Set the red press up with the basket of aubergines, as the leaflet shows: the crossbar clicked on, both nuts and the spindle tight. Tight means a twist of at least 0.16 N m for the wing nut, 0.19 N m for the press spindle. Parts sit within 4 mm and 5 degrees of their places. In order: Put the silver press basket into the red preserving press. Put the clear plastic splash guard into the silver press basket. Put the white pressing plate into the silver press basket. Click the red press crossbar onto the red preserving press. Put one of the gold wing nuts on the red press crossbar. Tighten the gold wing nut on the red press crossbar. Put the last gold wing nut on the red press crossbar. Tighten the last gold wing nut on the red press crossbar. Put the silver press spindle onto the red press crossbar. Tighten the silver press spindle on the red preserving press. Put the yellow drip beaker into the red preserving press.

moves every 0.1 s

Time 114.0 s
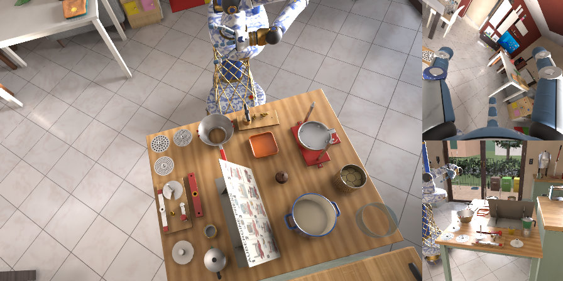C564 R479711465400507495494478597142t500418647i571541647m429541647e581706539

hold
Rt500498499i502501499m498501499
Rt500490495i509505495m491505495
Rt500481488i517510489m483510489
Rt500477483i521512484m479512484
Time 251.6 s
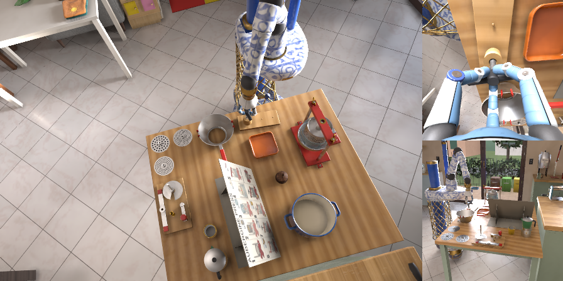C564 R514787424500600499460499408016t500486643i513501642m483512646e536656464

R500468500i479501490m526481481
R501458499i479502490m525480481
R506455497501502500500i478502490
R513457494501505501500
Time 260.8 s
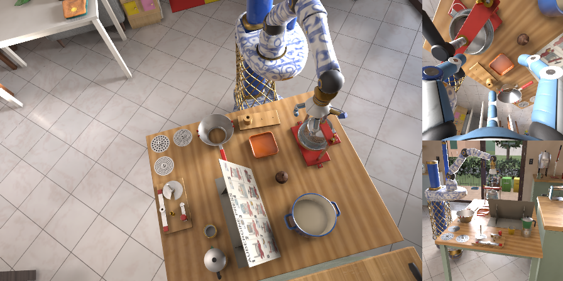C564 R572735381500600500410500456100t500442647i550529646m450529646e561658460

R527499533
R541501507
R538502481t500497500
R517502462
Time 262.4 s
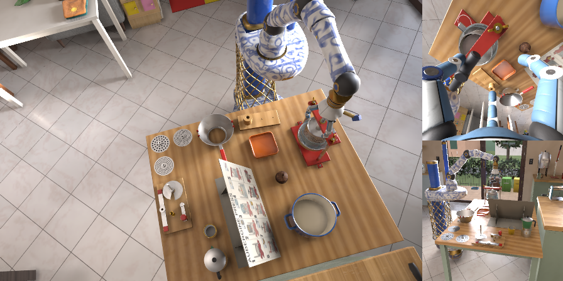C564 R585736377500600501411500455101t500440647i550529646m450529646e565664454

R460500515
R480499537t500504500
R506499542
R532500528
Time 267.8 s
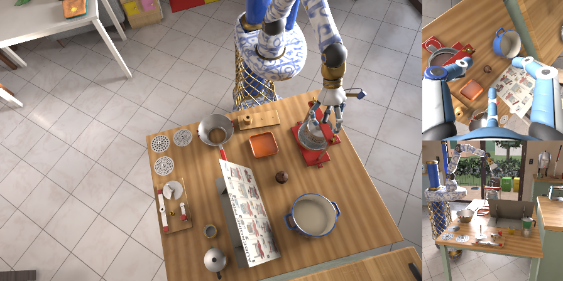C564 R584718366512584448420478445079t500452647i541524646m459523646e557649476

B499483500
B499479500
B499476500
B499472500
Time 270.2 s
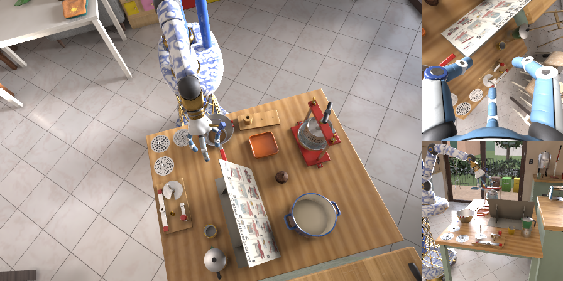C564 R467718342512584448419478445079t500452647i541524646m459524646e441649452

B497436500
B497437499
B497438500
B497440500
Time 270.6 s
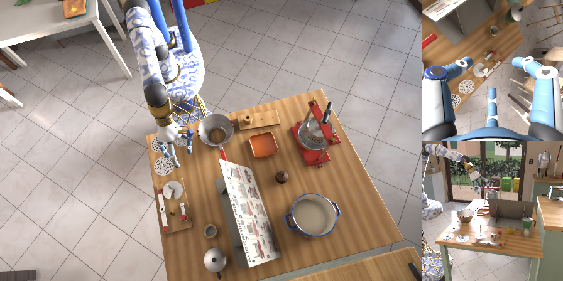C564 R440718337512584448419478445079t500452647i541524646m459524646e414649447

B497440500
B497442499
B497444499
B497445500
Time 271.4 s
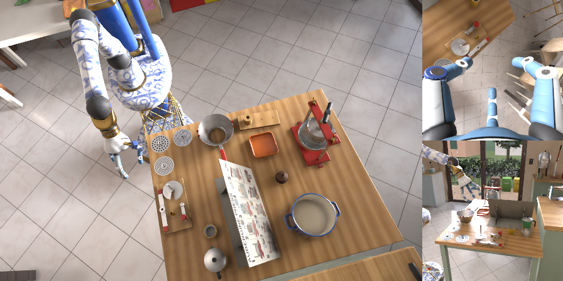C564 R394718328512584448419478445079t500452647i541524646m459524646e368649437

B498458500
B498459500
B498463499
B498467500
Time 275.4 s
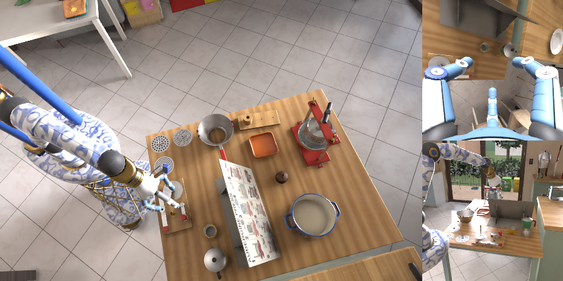C564 R439718296547584475488478403079t500452647i541524646m459524646e339649349

R503507498
R507516496500499501500
R512528493500498501500
R515537491500498501500
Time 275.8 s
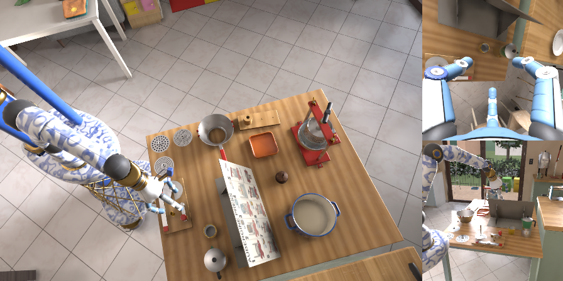C564 R442725294547585475489477403079t500452647i541524646m459524646e343651346

R518543489499497500500
R520546488499497500500
R520549488498497499500
R519549488498497499500
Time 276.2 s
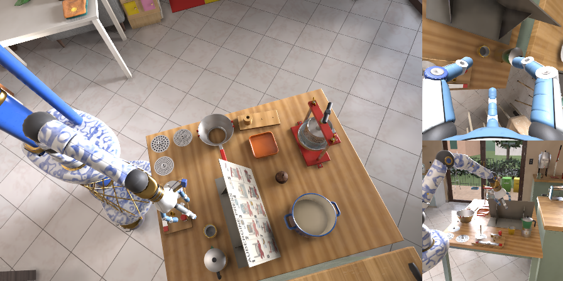C564 R450744290547585476494476403079t500452647i541524646m459524646e355660340

R520548488498496500500
R520547487499496502500
R521548488500497503500
R521548488501497504500
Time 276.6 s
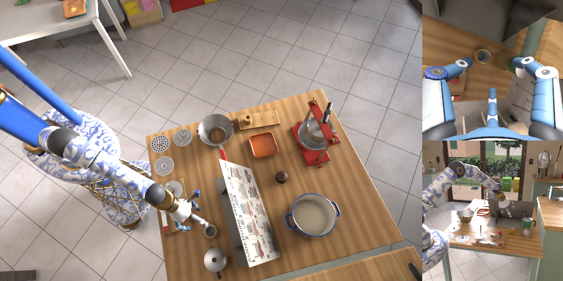C564 R459765284546586477499475403079t500452647i541524646m459523646e367674333

R521549488501496504500
R519548488502497505500
R513542491502498504500
R508536494502498503500
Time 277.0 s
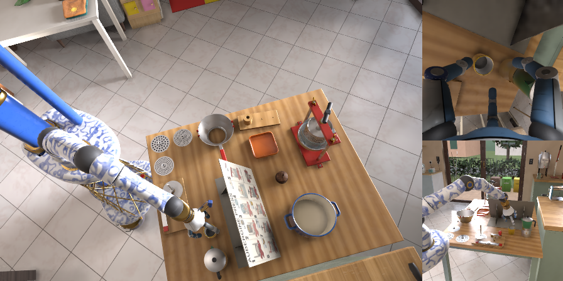C564 R467785280540590482505478403079t500452647i541524646m459523646e377694326

R504526497
R502516499500499501500
R500507501
hold
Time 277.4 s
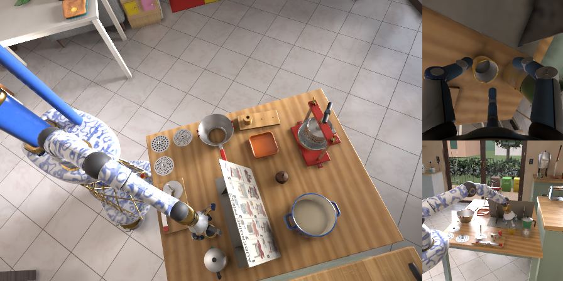C564 R468793279538591483507479403079t500452647i541524646m459523646e379702325

hold
hold
hold
R498508499500500499500
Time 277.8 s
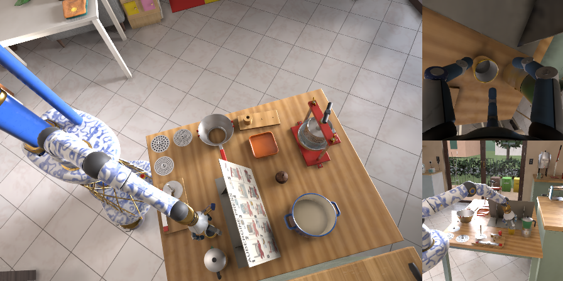C564 R468793279539591483507479403079t500452647i541524646m459523646e379702325

R496516499
R496521499
R498522500
R500521500
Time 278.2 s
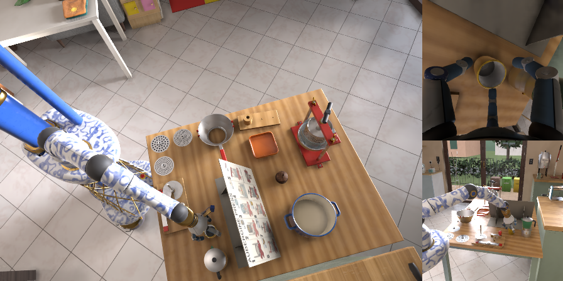C564 R466801279539590483507479403079t500452647i541524646m459523646e380705324

R500518500t500503500i498499500m502499500
R500511500t500508500i493496500m507496500
R500505500t500512500i490494500m510494500
Rt500512500i490494500m510494500
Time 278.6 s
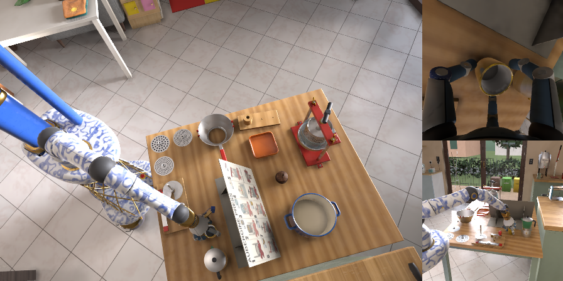C564 R466807279539590483507479403062t500462647i534520647m466519646e380709323

hold
Rt500503499i496497499m504498499
Rt500507497i491495497m509495497
Rt500511496i486492495m514492495
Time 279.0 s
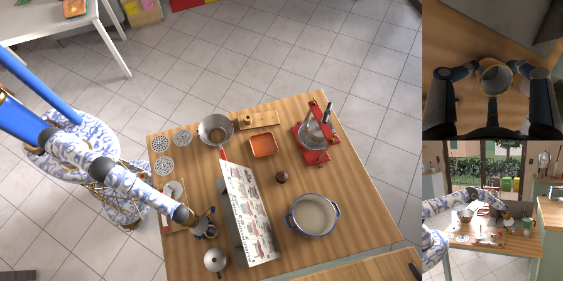C564 R466807279539590483507479403056t500465647i531518646m469518646e380709323

Ri487493496
Rm513492496
R500492501
R499482501501501500500
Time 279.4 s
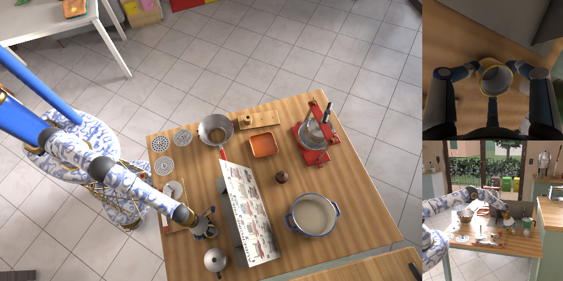C564 R467804279539590483507479403054t500465646i530517646m469518646e380708323

R498470502501502500500i489494497
R496461506500503501500
R493455514500505501500
R488456522501506501500
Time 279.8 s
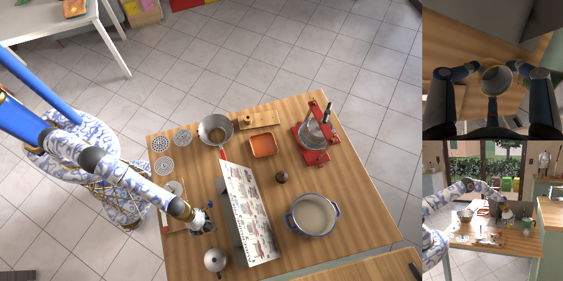C564 R464788283538591482501480402054t500465646i530517646m469518646e378695327

R483464530501506501500
R479471537500506501500
R476480543500506501500e487462532
R474487545501506502500m512491496
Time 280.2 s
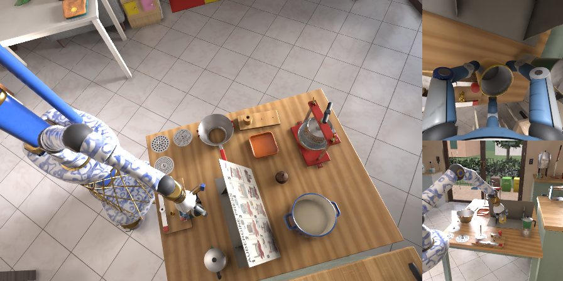C564 R456778297536591479494480402054t500465646i530517646m469518646e373677340

R474490546501507502500
R474491547501507502500
R474491547500507501500
R474492545500507501500
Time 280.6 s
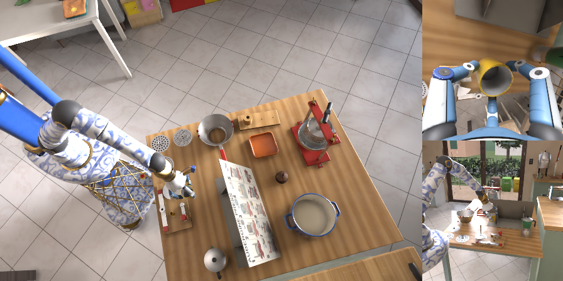C564 R445774316533592477485481403054t500465646i530517646m469517646e367666356

R474491546500507501500
R475491546500506502500
R475492546500506502500
R475492545500506501500
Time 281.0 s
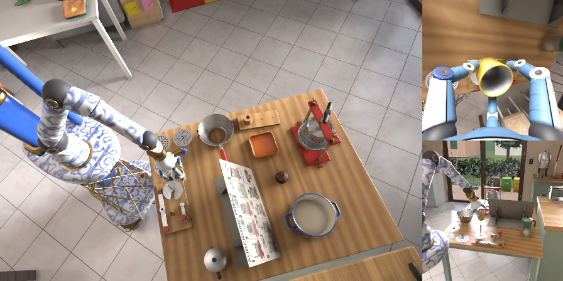C564 R433770338529592474475482405054t500465646i530517646m469517646e358659372

R478492540500505501500
R482493532500504501500
R488496522
R492498514
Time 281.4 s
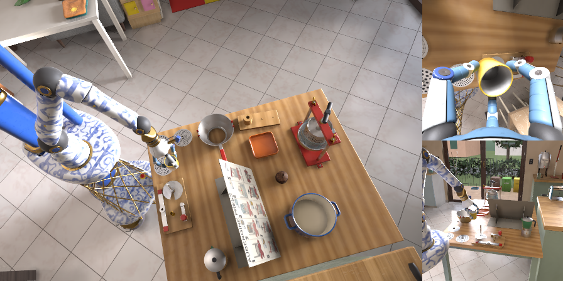C564 R426768351528592473471482406054t500465646i530517646m469517646e351656381

R497499506500501500500
R499499502
hold
hold
hold
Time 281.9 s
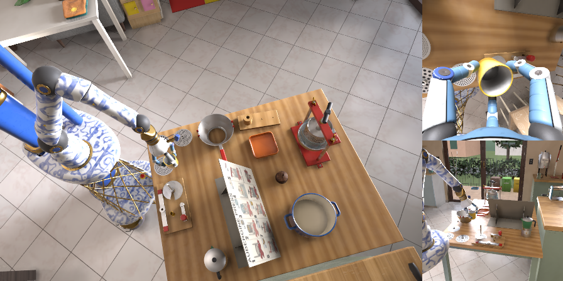C564 R425768352528592473470482406054t500465646i530517646m469517646e350655382

B499502499
B497505497
B494509494
B491513491
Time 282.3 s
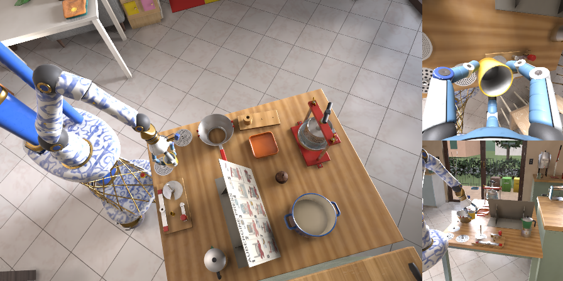C564 R425768353527592473470482406054t500465646i530517646m469517646e350655384

B489517489
B488520487
B486523485
B484526482
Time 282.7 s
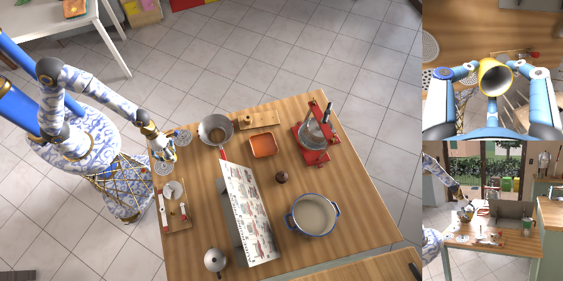C564 R423768358526592472465482408054t500465646i530517646m469517646e349655392

B482529481
B481531480
B479533478
B478535477
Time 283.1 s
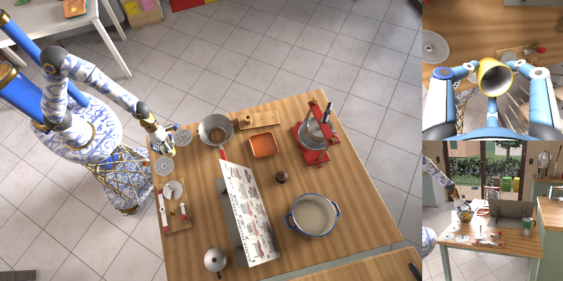C564 R421768365525592471461482410054t500465646i530517646m469517646e349655404

B477537476
B478537476
R500500499 B477539474
B476539474
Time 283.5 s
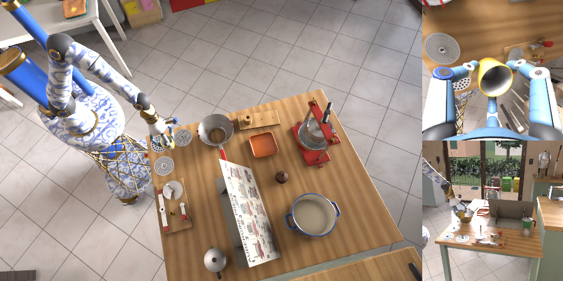C564 R419768376522592469453482414054t500465646i530517646m469517646e351655418

B476538475
B477537476
B478537476
B478536477
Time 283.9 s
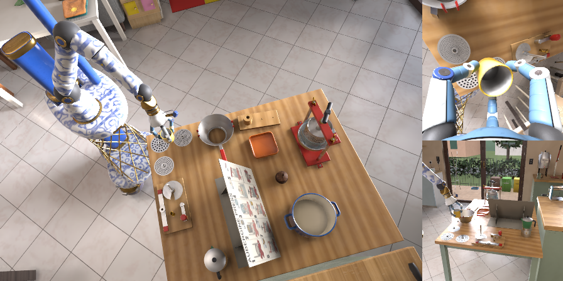C564 R418768384520592467448482417054t500465646i530517646m469517646e353655433

Ri490493497m513491495 B479534478
B481531479
B482529480
B484526483
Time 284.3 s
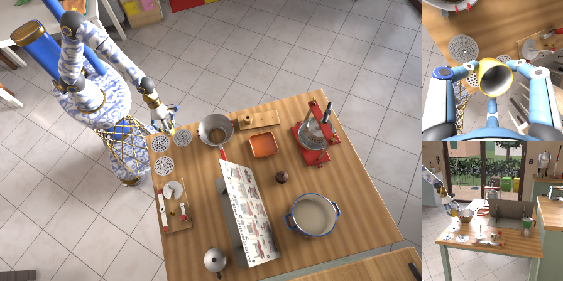C564 R418768393518592466442482421054t500465646i530517646m469517646e355655445

B485524485
B487521487
B489517488
B492513491
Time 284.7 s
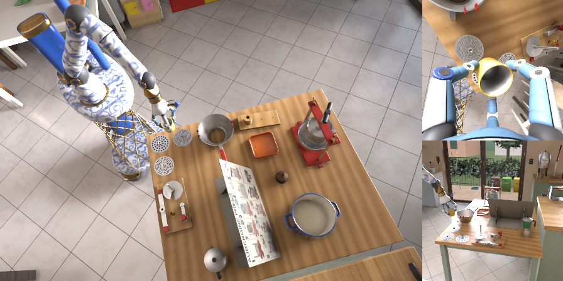C564 R418768398516592465439482423054t500465646i530517646m469517646e358655453

B494509494
B496506496
hold
B501503500
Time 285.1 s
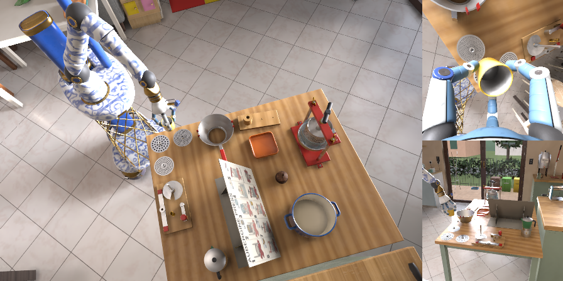C564 R418768400516592465438482423054t500465646i530517646m469517646e358655456

B502506500
Ri490495497 B504510499
B505514498
B506519498
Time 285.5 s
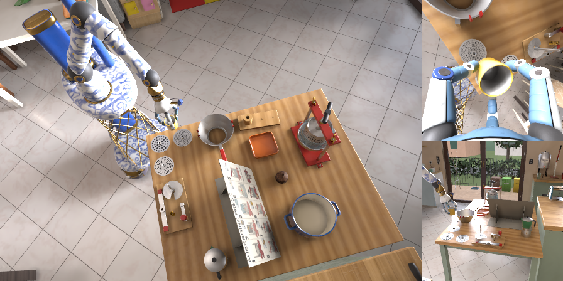C564 R422768401516592465438482424054t500465646i530517646m469517646e362655457

B507523498
B509527497
B511530496
B512534496
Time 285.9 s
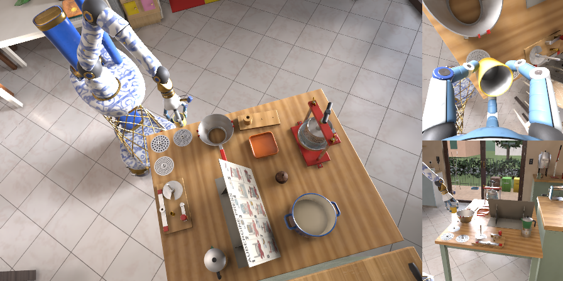C564 R433768405515592465437482424054t500465646i530517646m469517646e373655461

B512537496
B513541496
B515544496
B517548495
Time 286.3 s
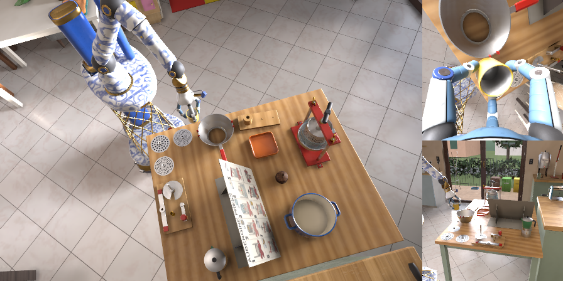C564 R450768411515592465436482425054t500465646i530517646m469517646e390655468

B517550494
B518554494
B519556494
B520557494
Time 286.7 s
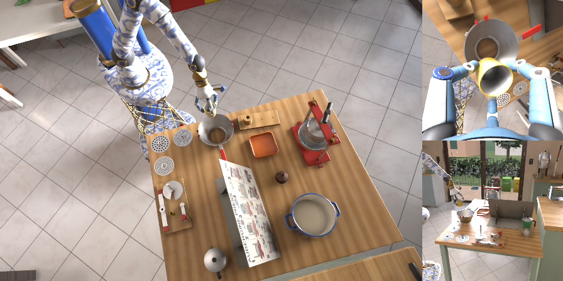C564 R472768418514592464435482426054t500465646i530517646m469517646e412655475

B520559494
B521562493
B521563493
Rt499510497i491495498m514490495 B522565493
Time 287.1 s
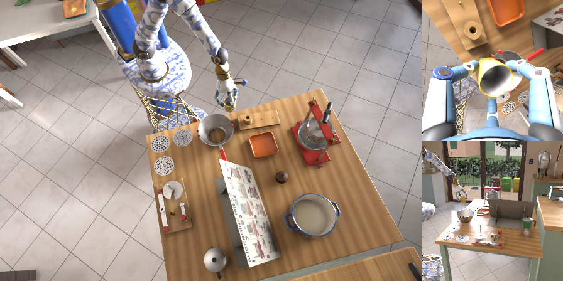C564 R493768424514592464434482427054t500465646i530517646m469517646e437655484

B522566493
B523567493
B522566493
B523567493
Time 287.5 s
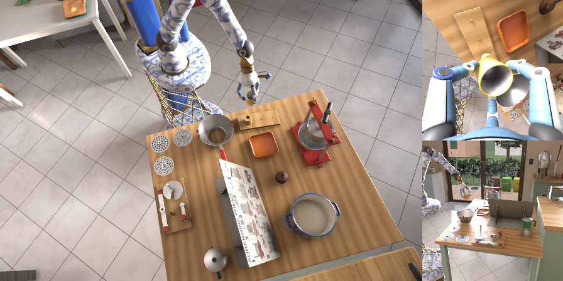C564 R520768432513592464432482429054t500465646i530517646m469517646e465655492

B523568493
B523567493
B523566493
B523566493
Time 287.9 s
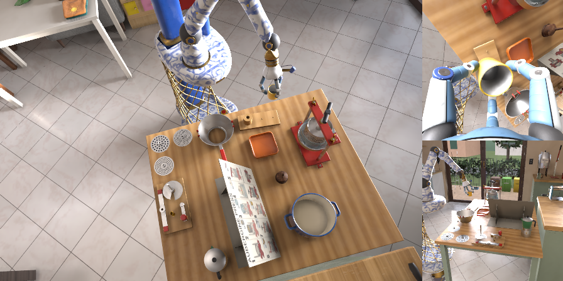C564 R551768440512592464431482430054t500465646i530517646m469517646e494655501

B522564493
B521563493
B520561493
B520559493
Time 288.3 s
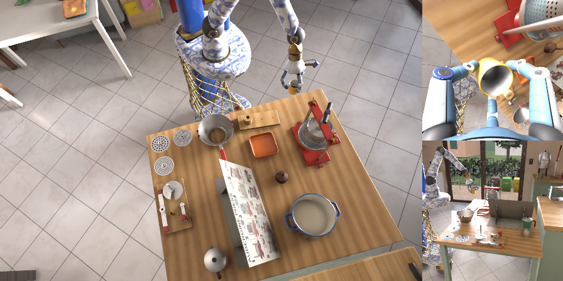C564 R573768445511592463429482432054t500465646i530517646m469517646e521655508

B520559494
B519557494
B518553494
B517550494
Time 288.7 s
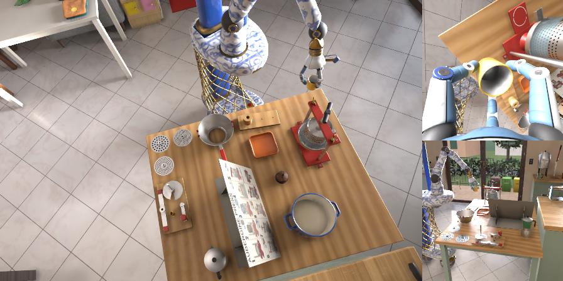C564 R598768450511592463428482433054t500465646i530517646m469517646e545655514

B517548495
B515545496
B514541496
B513538496
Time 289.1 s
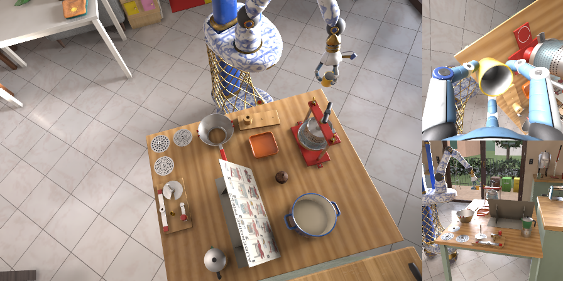C564 R615768454510592463427482434054t500465646i530517646m469517646e565655518

B512535496
B510531496
B509527497
B508523498
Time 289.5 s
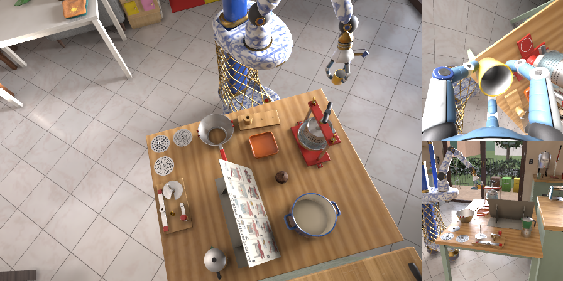C564 R629768456510592463426482435054t500465646i530517646m469517646e578655521

B507520498
B505515498
B503511499
B502507499
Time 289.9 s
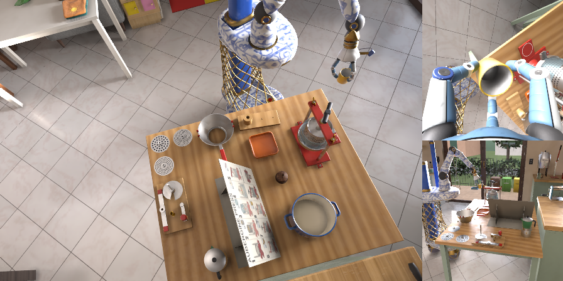C564 R635768457510592463426482435054t500465646i530517646m469517646e585655522

hold
hold
hold
hold
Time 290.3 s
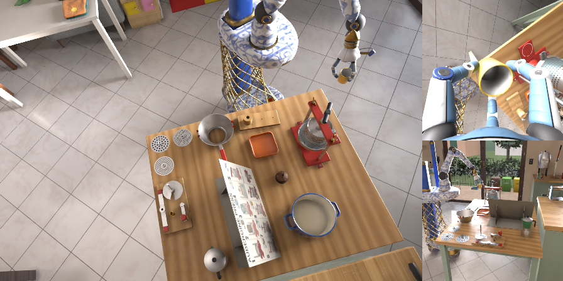C564 R635768457510592463426482435054t500465646i530517646m469517646e586655523

hold
R499503492500501500500
R499507483500503500500
R499513472501505501500
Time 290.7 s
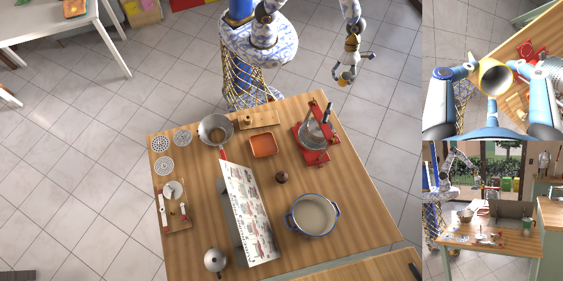C564 R635770454509592463425482437054t500465646i530517646m469517646e588657520

R499517464501506501500
R499520457500508501500
R498521454500510501500
R498522452500511501500
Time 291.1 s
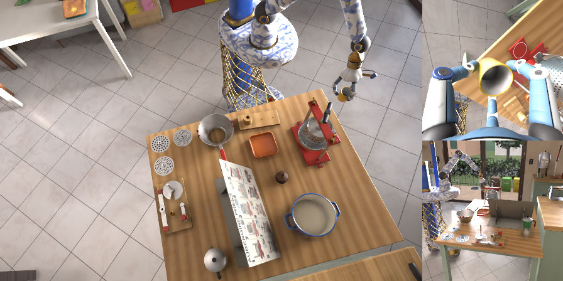C564 R634778436502593463418481446054t500465646i530517646m469517646e597666509

R498522451499511500500
R499522451499511500500
R499522451499511501500
R498523452498510501500
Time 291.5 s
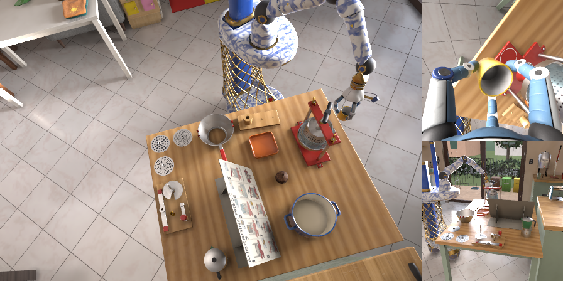C564 R634789413494593464410479462054t500465646i530517646m469517646e604681495

R498523455498509501500
R499525465498508500500
R499527476498506500500
R500521489499503500500
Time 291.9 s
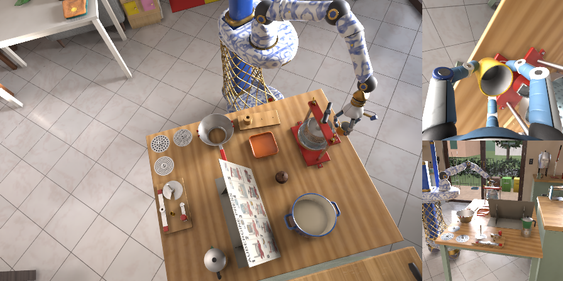C564 R633800399489592463407477472054t500465646i530517646m469517646e607698484

R500514497
R500507499
hold
hold
R500499501
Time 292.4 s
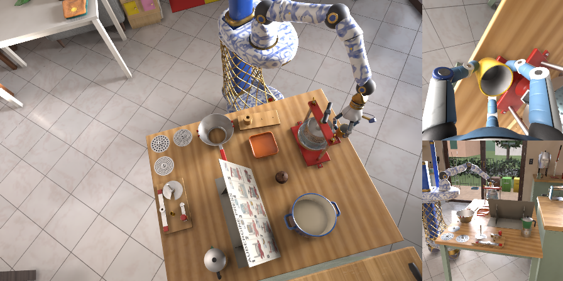C564 R633803399489592463407478472054t500465646i530517646m469517646e608702483

R499499501
R492499498499500500500
R485500496
R479500495499500499500
